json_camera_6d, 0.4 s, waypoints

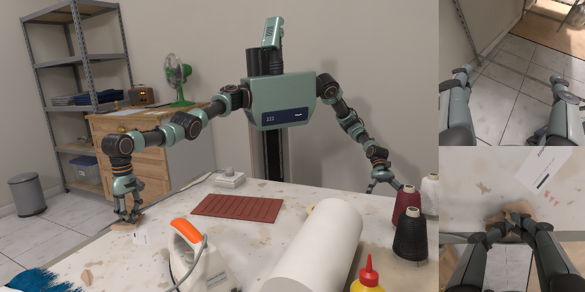R -274 224 910, 10 96 25, -51 26 -82, 0, tips 0 -7 146, 12 5 148, -12 5 148. L 681 209 1177, -16 74 -65, -98 -4 20, 126, tips 0 75 145, 12 -74 147, -12 -74 147. Camera 1162, -10 -96 -26
{"right": {"position": [-0.274, 0.224, 0.910], "rotation": [0.854, 0.048, -0.518, -0.512, 0.262, -0.818], "gripper": 0.000, "thumb": [0.000, -0.007, 0.146], "index": [0.012, 0.005, 0.148], "middle": [-0.012, 0.005, 0.148]}, "left": {"position": [0.681, 0.209, 1.177], "rotation": [-0.127, -0.666, -0.735, -0.978, -0.039, 0.204], "gripper": 0.126, "thumb": [0.000, 0.075, 0.145], "index": [0.012, -0.074, 0.147], "middle": [-0.012, -0.074, 0.147]}}

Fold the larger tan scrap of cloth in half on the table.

{"right": {"position": [-0.278, 0.207, 0.903], "rotation": [0.854, 0.051, -0.518, -0.517, 0.191, -0.834], "gripper": 0.000, "thumb": [0.000, 0.001, 0.143], "index": [0.012, -0.002, 0.145], "middle": [-0.012, -0.002, 0.145]}, "left": {"position": [0.681, 0.209, 1.177], "rotation": [-0.128, -0.666, -0.735, -0.978, -0.038, 0.205], "gripper": 0.126, "thumb": [0.000, 0.075, 0.145], "index": [0.012, -0.074, 0.147], "middle": [-0.012, -0.074, 0.147]}}
